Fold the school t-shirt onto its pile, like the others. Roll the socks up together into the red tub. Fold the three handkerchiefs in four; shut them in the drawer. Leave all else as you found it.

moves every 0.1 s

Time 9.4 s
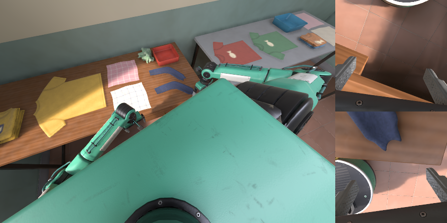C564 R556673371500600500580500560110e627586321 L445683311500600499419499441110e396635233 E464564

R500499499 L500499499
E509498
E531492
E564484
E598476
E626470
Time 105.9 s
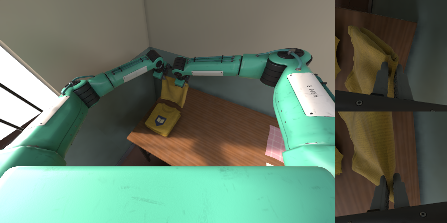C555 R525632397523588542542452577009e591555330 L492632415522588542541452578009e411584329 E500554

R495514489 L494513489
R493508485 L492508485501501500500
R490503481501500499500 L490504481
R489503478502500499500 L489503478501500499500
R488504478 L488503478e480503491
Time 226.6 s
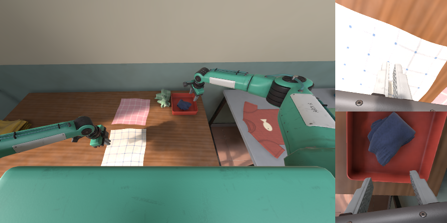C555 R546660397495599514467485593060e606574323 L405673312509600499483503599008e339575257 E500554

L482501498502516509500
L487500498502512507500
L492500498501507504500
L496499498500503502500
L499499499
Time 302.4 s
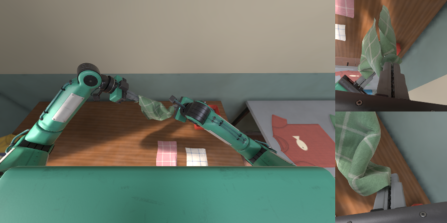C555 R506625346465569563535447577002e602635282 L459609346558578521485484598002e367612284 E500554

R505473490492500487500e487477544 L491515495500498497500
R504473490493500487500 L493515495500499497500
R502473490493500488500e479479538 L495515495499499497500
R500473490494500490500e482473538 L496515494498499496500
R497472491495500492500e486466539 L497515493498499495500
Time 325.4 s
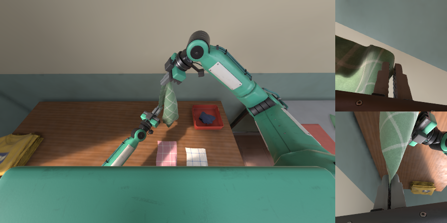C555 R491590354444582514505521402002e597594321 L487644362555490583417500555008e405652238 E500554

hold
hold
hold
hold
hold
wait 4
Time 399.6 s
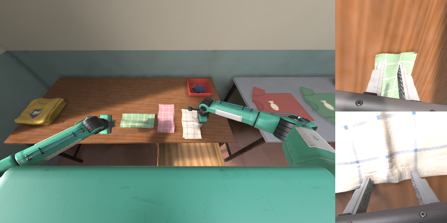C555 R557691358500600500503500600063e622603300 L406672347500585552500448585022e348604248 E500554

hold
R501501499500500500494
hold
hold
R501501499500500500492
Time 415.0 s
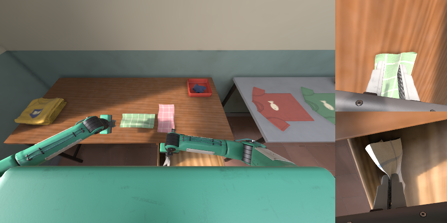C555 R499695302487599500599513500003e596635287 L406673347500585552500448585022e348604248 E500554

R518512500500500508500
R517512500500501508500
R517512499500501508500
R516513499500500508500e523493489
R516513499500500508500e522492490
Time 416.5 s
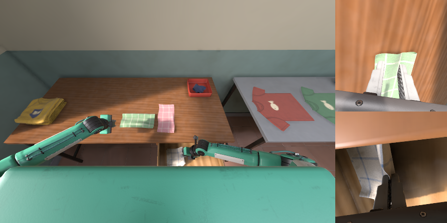C555 R524715302454589500589546500003e625625269 L406672347500585552500448585022e348604249 E500554

R514508499500500504500
R510506499500500503500
R506503499
R503501500
hold
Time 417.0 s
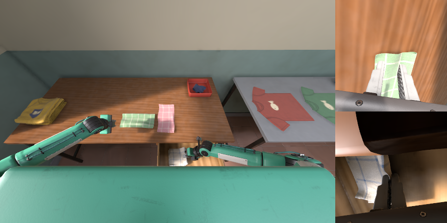C555 R528717302451587500587549500003e628623267 L406672347500585552500448585022e348604249 E500554

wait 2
R501499499
R502499499
R505499499
R507499499
R509498499e506493502
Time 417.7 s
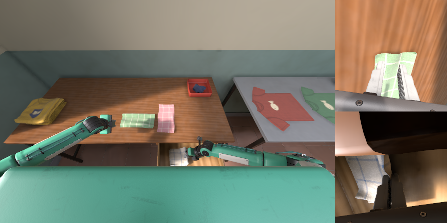C555 R530717302451587500587549500003e629622267 L406672347500585552500448585022e348604249 E500554

R509498499
R509499500
R508499499
R507499499
hold
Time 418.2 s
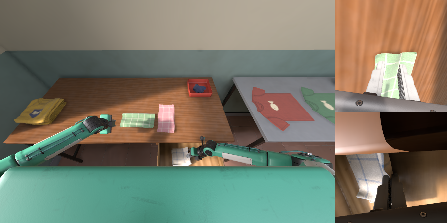C555 R534716302451587500587549500003e631619267 L406672347500585552500448585022e348604249 E500554

hold
hold
hold
R501500499500500502500
R502501499500500504500
R502501499501500507500
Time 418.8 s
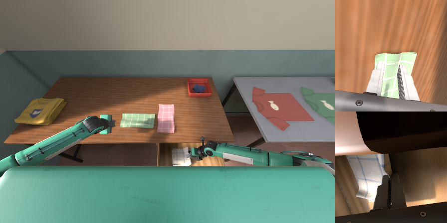C555 R534717302448586500586552500003e632619267 L406672347500585552500448585022e348604249 E500554

R501501499501500509500
R500500499500500511500
R499498500500500512519
R497495501500500510500
R496492500500500506500
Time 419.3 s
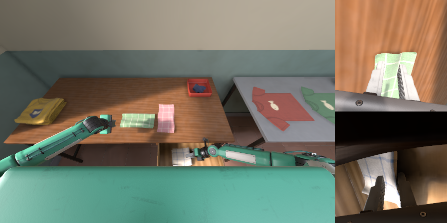C555 R534716302434575500575566500022e633617266 L406672347500585552500448585022e348604248 E500554

R499493499
R504496499
R510498499
R514499499
R513499499
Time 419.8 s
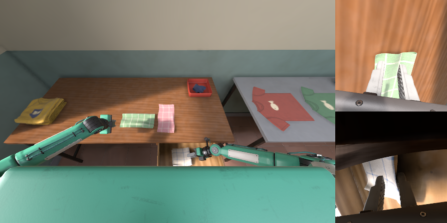C555 R537715302433574500574567500022e636615265 L406672347500585552500448585022e348604248 E500554

R509499499
hold
R502500499
hold
hold
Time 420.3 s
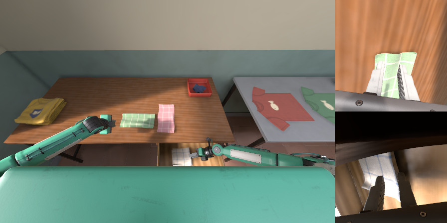C555 R539715302433574500574567500022e637615264 L406672347500585552500448585022e348604249 E500554

R501496500501500498500
R503493500501499496505e503490509
R505487499502497492500
R507481498503495489508
R508475498504494486500
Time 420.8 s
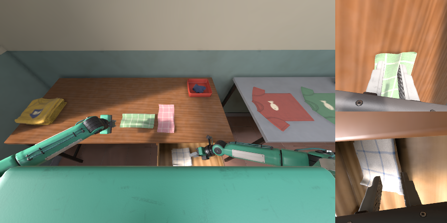C555 R541709302442582500582557506031e639610267 L406673347500585552500448585022e348604248 E500554

R509472499504493484505
R507470501505490486500
R506469503506486488505
R506468504506484490500
R505467505506484490505
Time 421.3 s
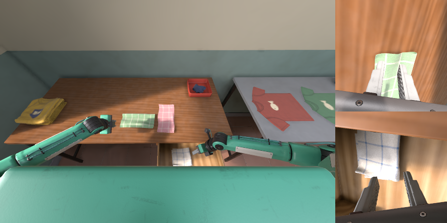C555 R545693303463593498589536529046e642603270 L406673347500585552500448585022e348604248 E500554

R504467507506485490500
R503467509505485490503
R503470509505486491500
R503474509504487493500
R502481506503491495500e498491513
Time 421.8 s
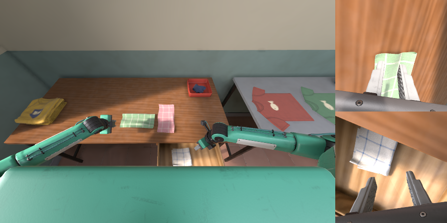C555 R547678308478598500582519553049e642597276 L406673347500585552500448585022e348604248 E500554

R501487504502495497500
hold
R500498499500499499500
hold
hold
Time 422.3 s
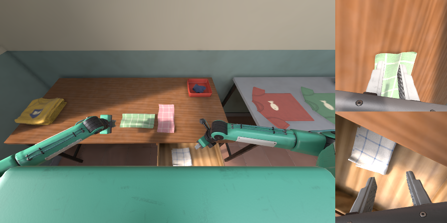C555 R547676309481598500581516556049e642595279 L406673347500585552500448585022e348604248 E500554

R499499503501498500503
R497499507501496500505
R494498514502492499500
R491498521503488497503
R487497527503485496500
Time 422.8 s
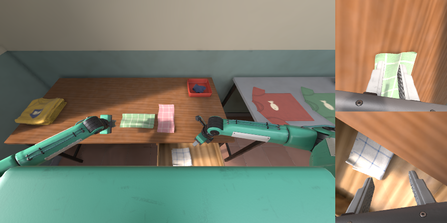C555 R544675316483599501573512568057e638596284 L406673347500585552500448585022e348604249 E500554

R484497531504483496503
R482498533504482497500
R481499534504482497503
R481498535504482496500
R479498535505482496503e471497532
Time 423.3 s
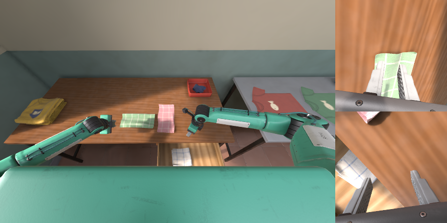C555 R534674334489599503548503588066e626598299 L406673347500585552500448585022e348604248 E500554

R478499535504482496500
R477499535503483496500
R476501536502485497500
R474504536500486497503
R473508537499487496500
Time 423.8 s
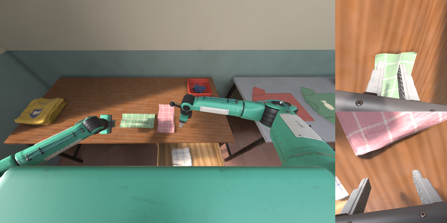C555 R521676353495600502521499598069e609597314 L406672347500585552500448585022e348604248 E500554

R471509537499488496500
R473510533499489497500
R476509529499490498500
R483507521500493498500
R489503513501495499500
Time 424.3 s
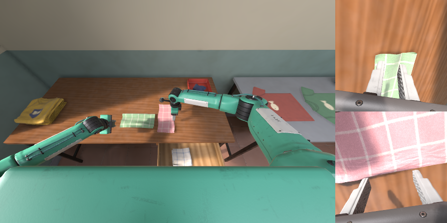C555 R509681369500600500504500600069e587598323 L406672346500585552500448585022e348604248 E500554

R496501505
hold
hold
hold
R502501499
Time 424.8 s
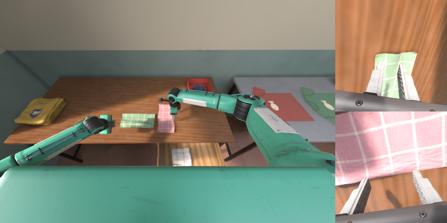C555 R508681370500600500502500600069e585598323 L406672346500585552500448585022e348604248 E500554

R503503498
R505506498
R506509498e499502499
R506513498e498503499
R505515498
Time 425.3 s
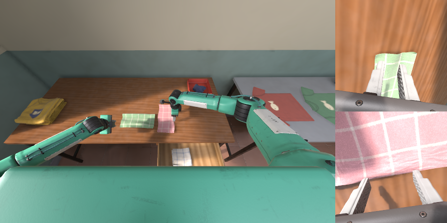C555 R510686369500600500502500600069e585599323 L406673347500585552500448585022e348604248 E500554

R503515498
R502512499
R501508499
R501505499
R500502499500500500500
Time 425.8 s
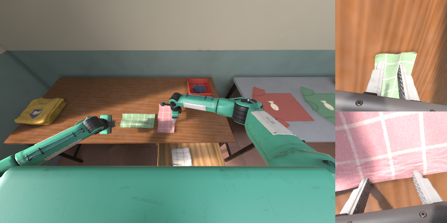C555 R511691369500600500502500600069e584602322 L406672347500585552500448585022e348604248 E500554

hold
hold
R501501499500500500494
hold
hold
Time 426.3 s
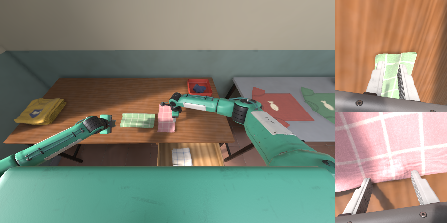C555 R511691369500600500502500600063e584602322 L406673347500585552500448585022e348604248 E500554

hold
R501501499500500500493
hold
R501501499500500500493
hold
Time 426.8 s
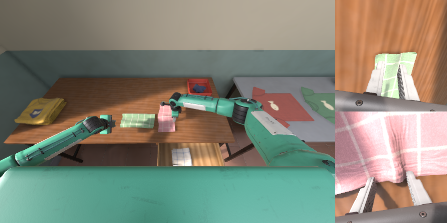C555 R511691369500600500502500600049e584602322 L406673347500585552500448585022e348604248 E500554

R501501498500500500493
hold
hold
R501501499500500500494
hold
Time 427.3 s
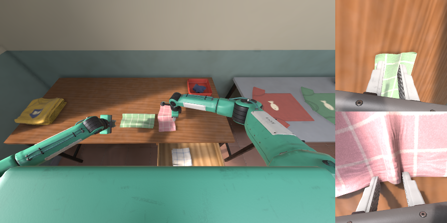C555 R511691369500600500502500600036e584602322 L406672347500585552500448585022e348604248 E500554

R501501499500500500493
hold
R501501499500500500493
hold
R501501498500500500493
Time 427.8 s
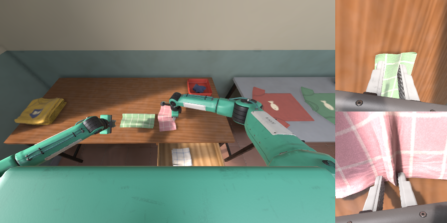C555 R511691369500600500502500600016e584602322 L406673347500585552500448585022e348604248 E500554

hold
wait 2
R501499499
R501497499500500499506
R500494499
R499491499500500500505
